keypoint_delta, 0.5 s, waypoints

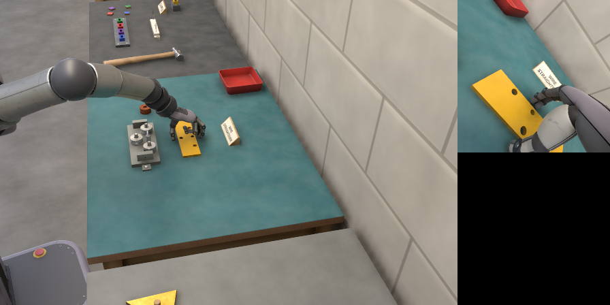R -115 818 1162, 1 100 0, 97 -1 24, 64, tips 12 1 104, 20 78 105, 5 78 105, -8 34 55. Base. Camera 830, 1 60 80, 100 -1 0

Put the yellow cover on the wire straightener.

R500503499524499507476499495t500509501i500491500m500491501r500500499 B500500500
